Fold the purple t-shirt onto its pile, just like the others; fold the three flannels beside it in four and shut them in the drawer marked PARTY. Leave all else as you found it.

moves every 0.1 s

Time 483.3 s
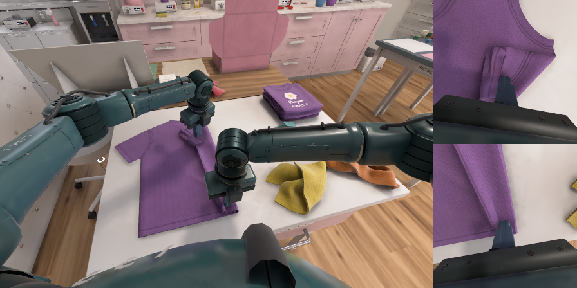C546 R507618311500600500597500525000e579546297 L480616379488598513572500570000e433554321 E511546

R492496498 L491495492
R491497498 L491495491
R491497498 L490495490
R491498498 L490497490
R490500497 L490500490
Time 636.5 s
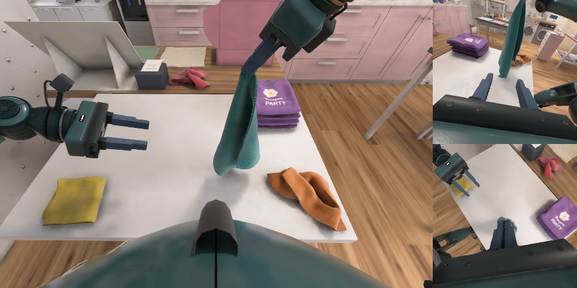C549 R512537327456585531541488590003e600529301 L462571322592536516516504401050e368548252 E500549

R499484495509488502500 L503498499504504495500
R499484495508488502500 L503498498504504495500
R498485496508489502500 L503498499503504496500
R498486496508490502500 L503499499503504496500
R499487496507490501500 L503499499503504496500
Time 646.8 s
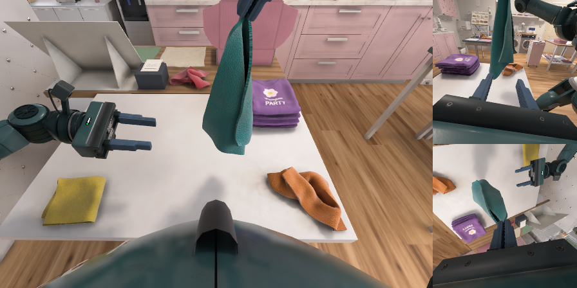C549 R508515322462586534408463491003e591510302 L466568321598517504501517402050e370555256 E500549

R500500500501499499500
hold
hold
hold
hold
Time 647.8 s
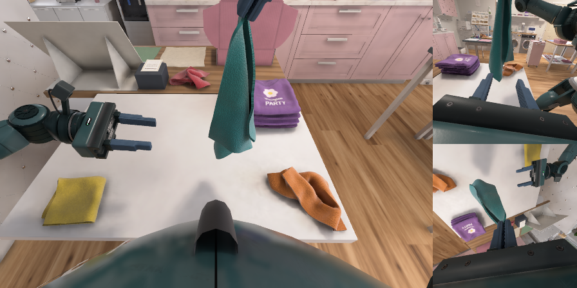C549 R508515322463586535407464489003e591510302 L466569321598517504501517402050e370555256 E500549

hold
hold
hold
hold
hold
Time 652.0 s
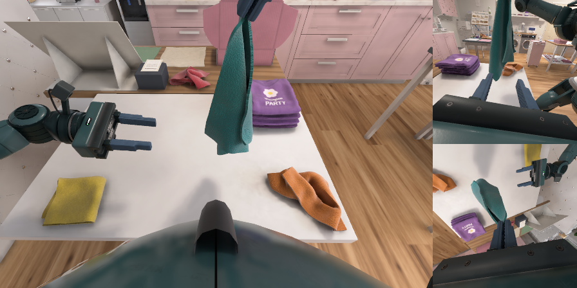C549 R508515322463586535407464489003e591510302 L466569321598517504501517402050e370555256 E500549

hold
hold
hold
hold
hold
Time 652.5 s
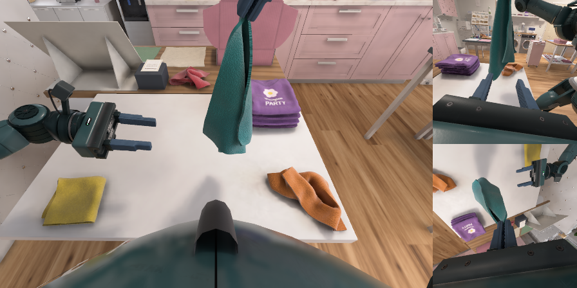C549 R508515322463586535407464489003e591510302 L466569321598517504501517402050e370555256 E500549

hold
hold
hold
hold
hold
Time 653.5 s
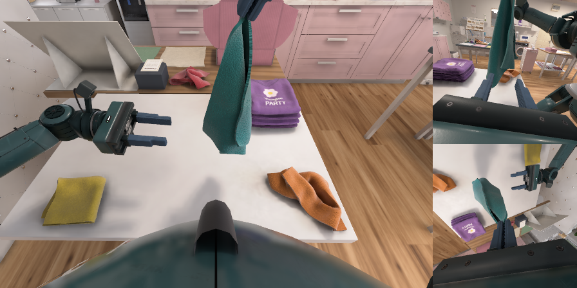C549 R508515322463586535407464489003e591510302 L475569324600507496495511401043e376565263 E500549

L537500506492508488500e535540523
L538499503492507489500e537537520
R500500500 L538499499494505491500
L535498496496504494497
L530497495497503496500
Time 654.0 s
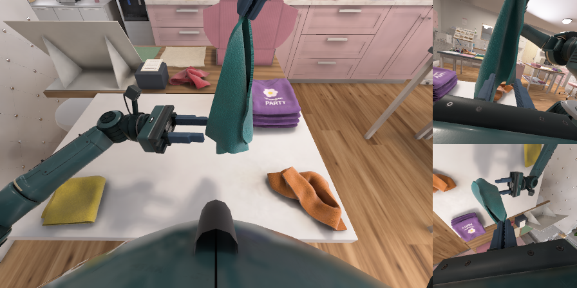C549 R508515322463586535407464489003e591510302 L495568324598489485485501401040e394582273 E500549

L524497494498502497500
L514499496499501498500
hold
hold
hold
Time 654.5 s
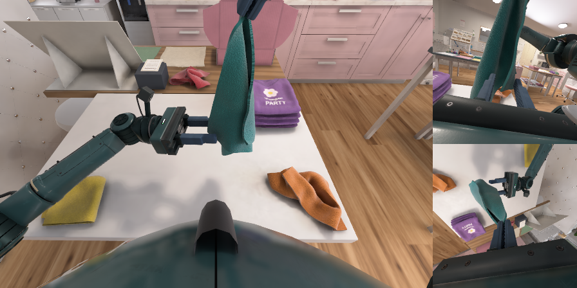C549 R508515322463586535407464489003e591510302 L500568323598486483483500401040e398585275 E500549

hold
hold
hold
hold
hold
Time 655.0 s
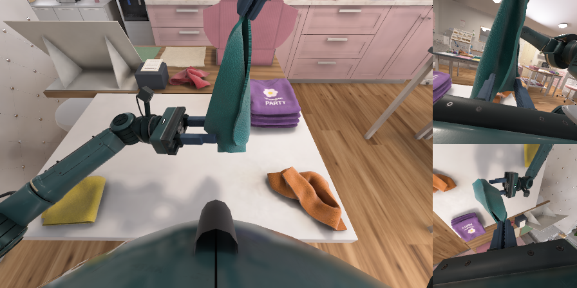C549 R508515322463586535407464489003e591510302 L500568323598486483483500401040e398585275 E500549

hold
hold
hold
hold
hold
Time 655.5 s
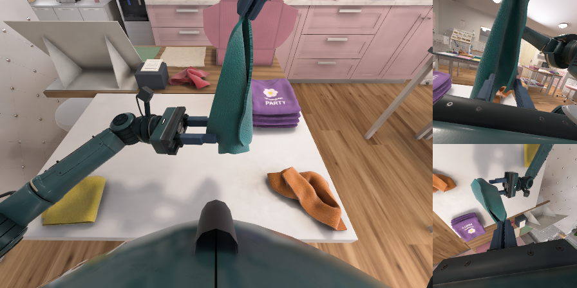C549 R508515322463586535407464489003e591510302 L500568323598486483483500401040e398585275 E500549

hold
hold
hold
hold
hold
hold
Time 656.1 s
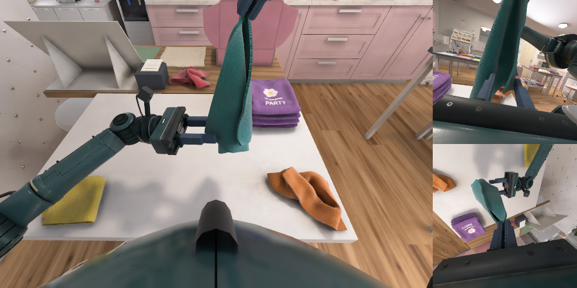C549 R508515322463586535407464489003e591510302 L500568323598486484483500401040e398585275 E500549

hold
hold
hold
hold
hold
hold
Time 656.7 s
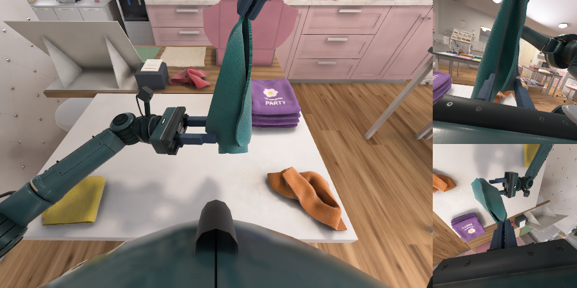C549 R508515322463586535407464489003e591510302 L500568323598486483483500401040e398585275 E500549

hold
L500500500500500500480
hold
hold
hold
hold
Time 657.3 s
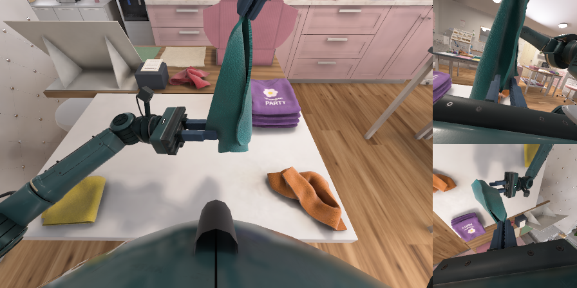C549 R508515322463586535407464489003e591510302 L500568323598486483483500401020e398585275 E500549

hold
L500500500500500500480
hold
hold
hold
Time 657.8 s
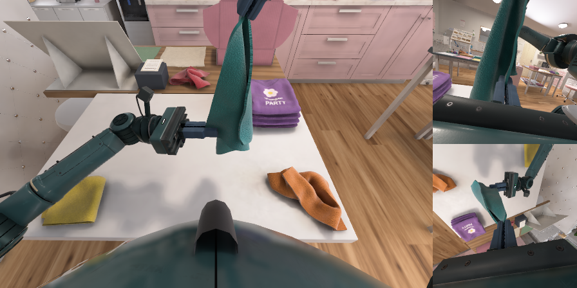C549 R508515322463586535407464489003e591510302 L500568323598486483483500401003e398585275 E500549

hold
hold
hold
hold
hold
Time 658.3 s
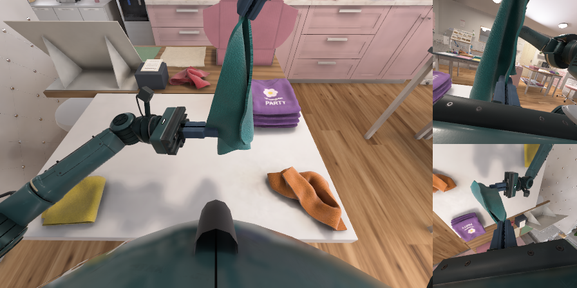C549 R508515322463586535407464489003e591510302 L500568323598486484483500401003e398585275 E500549

hold
hold
hold
L501500500
hold
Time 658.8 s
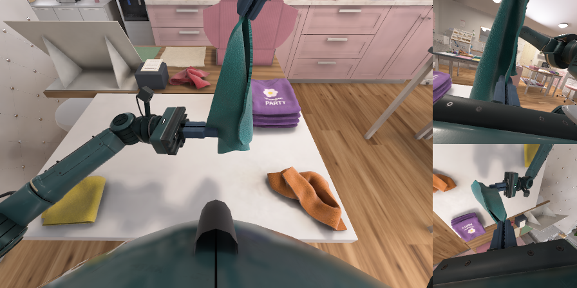C549 R508515322463586535407464489003e591510302 L500568323598486484483500401003e398585275 E500549

hold
hold
hold
hold
hold
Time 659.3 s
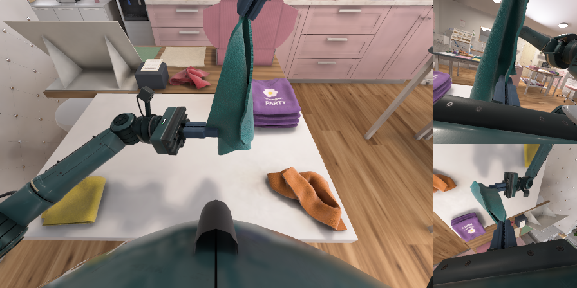C549 R508515322463586535407464489003e591510302 L500568323598486484483500401003e398585275 E500549

hold
hold
hold
hold
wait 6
R503500500498503502500 L497498501501499502500
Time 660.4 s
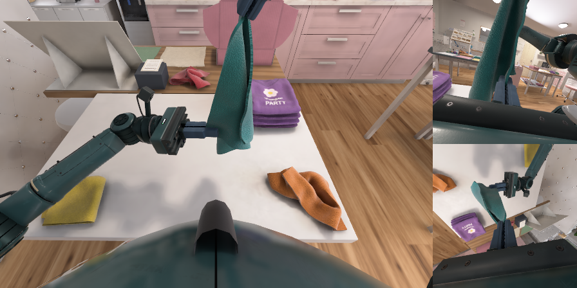C549 R508515322463586535407464489003e591510302 L500568323598487484484500401003e398585275 E500549

R505500501496505503500 L493495501501499505500
R506500501495506503500 L491494501502499506500
R507501501495508504500 L491493501502498507500
R507501502494509504500 L491492501502498507500
R508501502494509505500 L490492501503498508500
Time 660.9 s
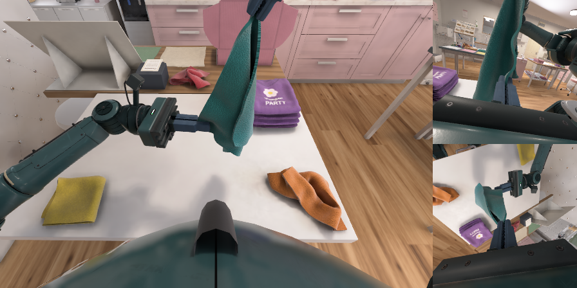C549 R512515323461587531410457507003e593511301 L495564323599500487487502401003e392578275 E500549

R508502502493510505500 L489492502503497509500e484478502
R508503501492511505500 L489491502503497510500
R508503502492512505500 L489490502503497510500
R508504502492512506500 L489490502503497510500
R507505502492512506500 L489490502503497511500
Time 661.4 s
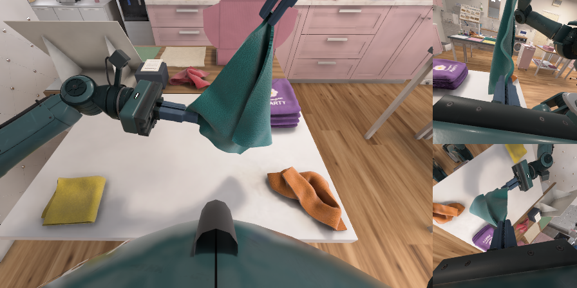C549 R516517324458587527419451532003e598514299 L489559324598519493492505400003e384567276 E500549

R507507502491513506500 L489490502504497511500
R507510502491514507500 L489489502504497511500
R507511502491513507500e512507493 L489489502504497512500
R507511502491513507500 L490490502504497512500
R506512502491514506500 L490492502503497512500
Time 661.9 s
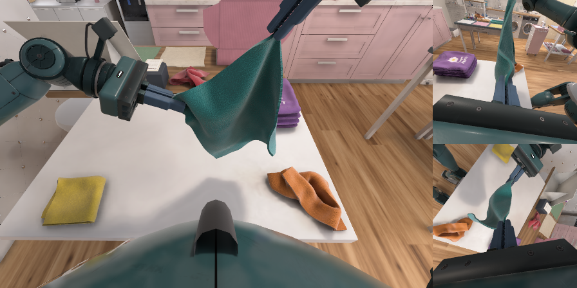C549 R520522325454585524437450559003e604519296 L483553325592540501496511401003e380555277 E500549

R506514503491514506500 L490493502503497512500
R506515503490513507500 L490493502504497512500
R506516502491513507500 L491494502504497512500
R505517502491513506500 L492494502504496512500
R503517502491513506500 L493494502504497511500
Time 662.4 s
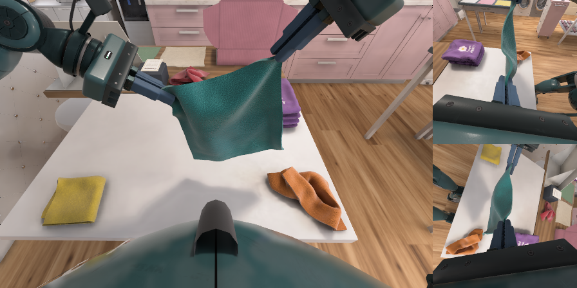C549 R523531326449584521461456581003e609525293 L478549327580559510499517401003e379546279 E500549

R502516503492512506500 L494495502503497511500
R502516502492512506500 L495496502503497510500
R502517502492511506500 L495496501503497510500e503486506
R501516502493510505500 L496497501503498509500e502488505
R501516502494510504500 L497497501503498509500e503490506
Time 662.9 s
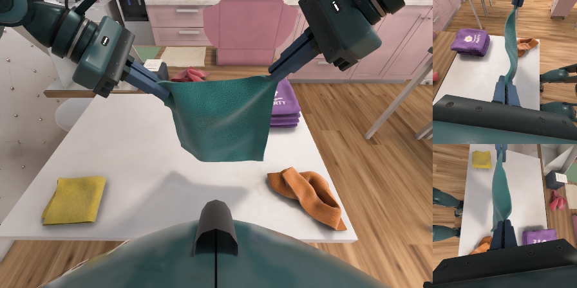C549 R524539327445581520482465592003e614531289 L475548327568571516500522402003e380540282 E500549

R501515501494509504500 L497497501503498508500
R501514501494508504500 L497497502502498507500
R500512501495507504500 L498498501502498506500
R500511501496506503500 L498499501502498505500
R500507501498504502500 L499499501501499503500
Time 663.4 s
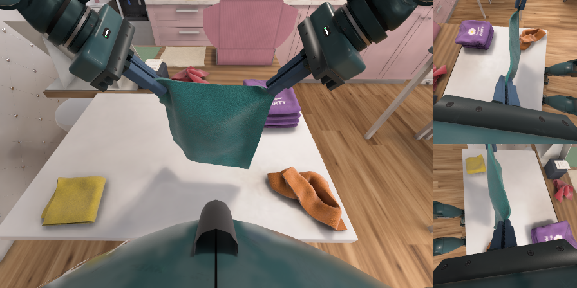C549 R524547328443579521499474597003e616535286 L474546328557579522501526403003e382536285 E500549

hold
L500500500
hold
hold
hold
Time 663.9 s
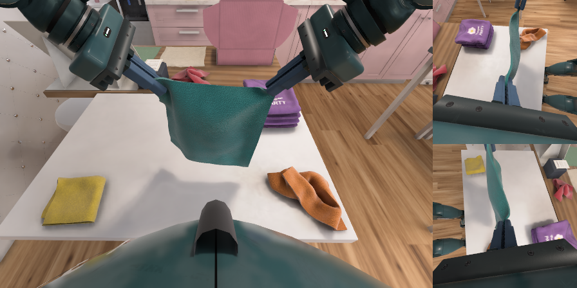C549 R524547328442579521500474597003e616535286 L474546328557579522501526403003e383535286 E500549

hold
R501500500
hold
hold
hold
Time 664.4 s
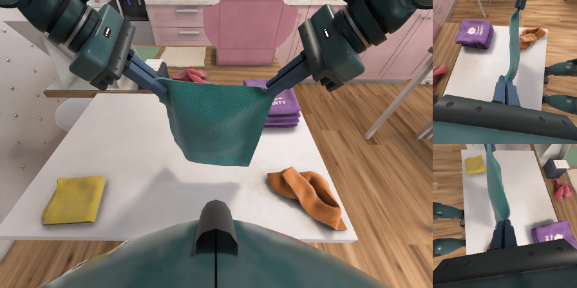C549 R524547328442579521499474597003e617535286 L474546328557579522501526403003e383535286 E500549

hold
hold
hold
hold
hold
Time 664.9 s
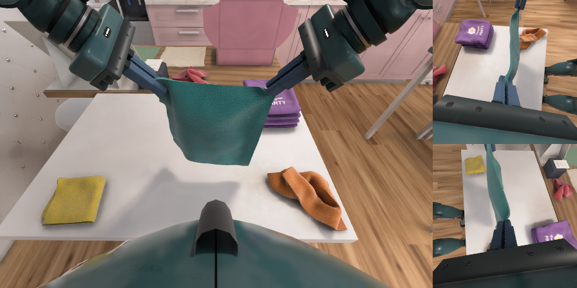C549 R524547328442579521500474597003e617535286 L474546328557579522501526403003e383535286 E500549

hold
hold
hold
hold
hold
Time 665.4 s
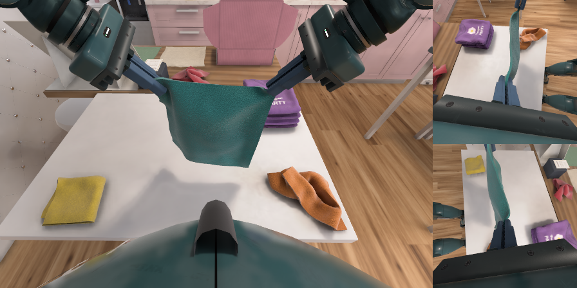C549 R524547328442579521499474597003e617535286 L474546328557579522501526403003e383535286 E500549

hold
hold
hold
hold
hold
R499500499 L498500499500500501500
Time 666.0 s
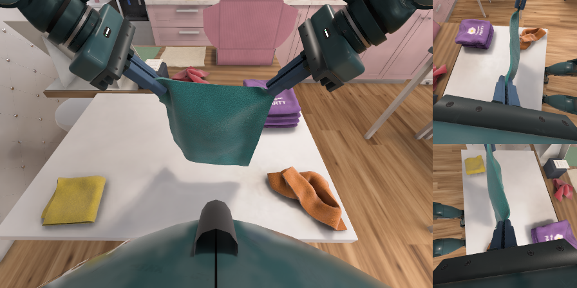C549 R524547328442579521499474597003e617535286 L474546328557579522501526403003e383535286 E500549

R492501494499500500500 L490503494500499506500
R483503488498500500500e495496507 L480506488499498510500
R476505484497500500500 L472508484498497514500
R474506482497500500500 L468509482497496517500
R476506483498500500500 L470509484497496516500
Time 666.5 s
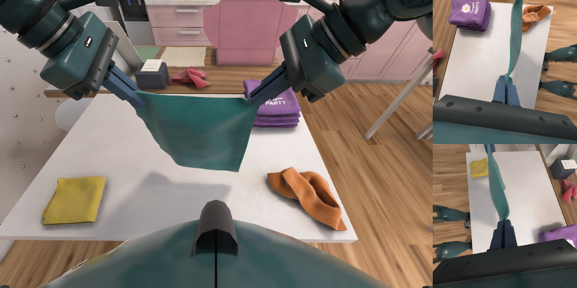C549 R515549322442580518499478597003e612534290 L463549322539589521500523403003e380532282 E500549

R481504486498500500500 L475507487498497513500
R489502492 L486504492499498508500
R496501497
L500500500
hold
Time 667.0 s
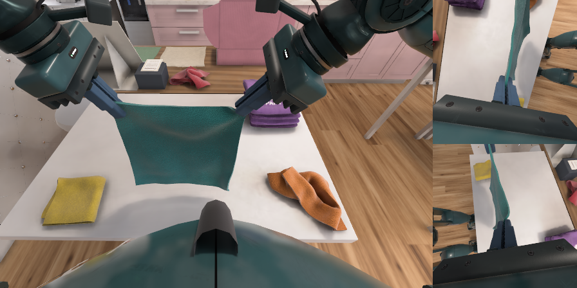C549 R509550318442580517499479598003e609534293 L456551318527594521501521402003e378531280 E500549

hold
hold
hold
hold
hold
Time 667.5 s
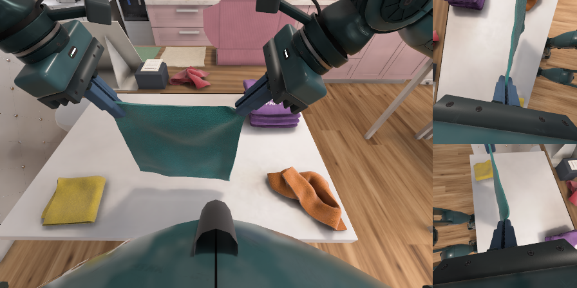C549 R509550318442580517499479598003e609534293 L456551318527594521501521402003e378531280 E500549

hold
hold
hold
hold
hold
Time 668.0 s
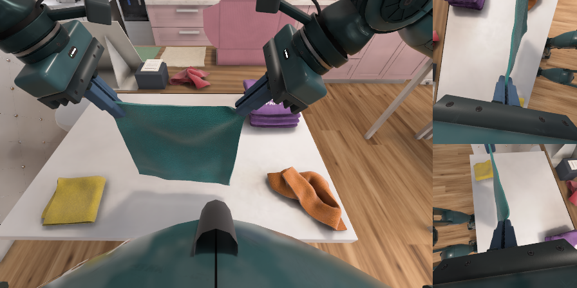C549 R509550318442580517499479598003e609534293 L456551318527594521501521402003e378531280 E500549

hold
hold
hold
hold
hold
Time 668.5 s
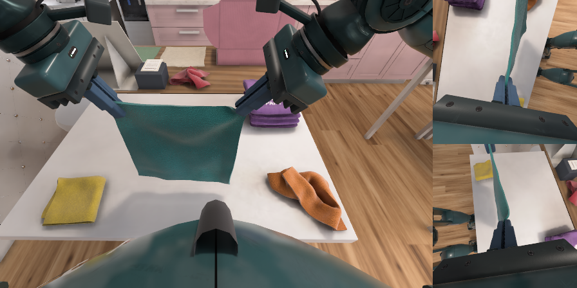C549 R509550318442580517499479598003e609534293 L456551318527594521501521402003e378531280 E500549

hold
hold
hold
hold
hold
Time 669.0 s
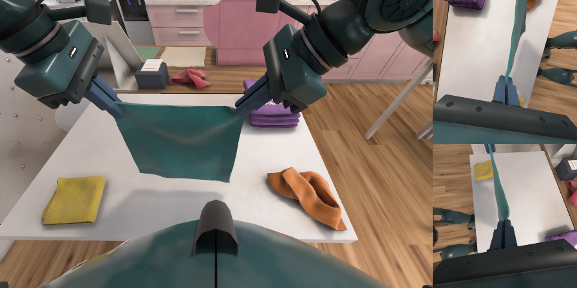C549 R509550318442580517499479598003e609534293 L456551318527594521501521402003e378531280 E500549

hold
hold
hold
hold
hold
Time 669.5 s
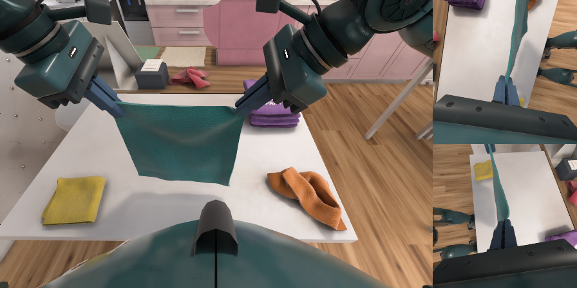C549 R509550318442580517499479598003e609534293 L456551318527594521501521402003e378531280 E500549

hold
hold
hold
hold
hold
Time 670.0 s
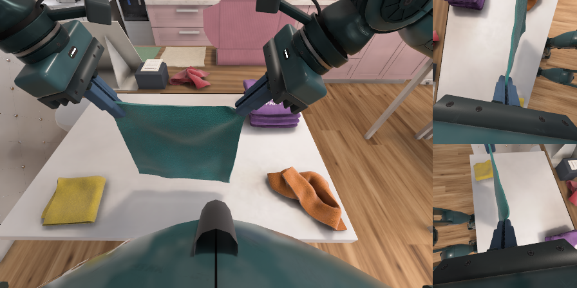C549 R509550318442580517499479598003e609534293 L456551318527594521501521402003e378531280 E500549

R500507496498500500500 L500509495498500500500
R500515492497500500500 L500518491497500500500
R500520492496500500500 L500522492496500500500
R500521495495500500500 L500523496495500500500
R500521505494500500500 L500522505494500500500e499506500
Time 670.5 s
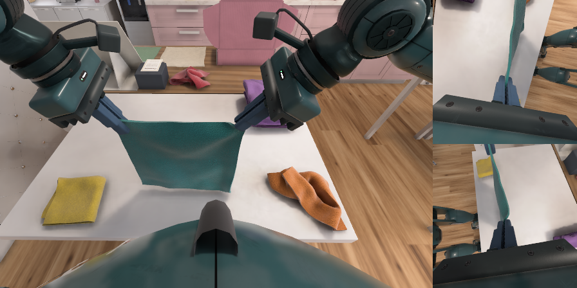C549 R509558315442581512499485599003e610538292 L456560315527595515501515401003e377534278 E500549

R500520514493500500500 L500521514493500500500
R500520524492500500500 L500520523492500500500
R500520531492500500500 L500520529492500500500
R500521532493500500500 L500521531494500500500
R499522529495500500500 L500522529495500500500
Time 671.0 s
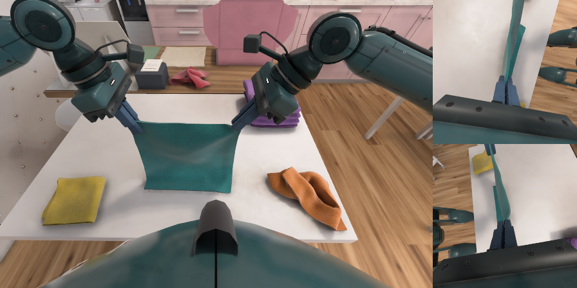C549 R509570328442582500499499600003e606544295 L456572327527596501500501400003e382539285 E500549

R500522528496500500500e488507508 L500523528495499500500
R500523528496500500500e488506508 L500523527496499500500
R500522526497501500500 L500523525498500500500
R500522523 L500522523
R500521521 L500521521500500500500
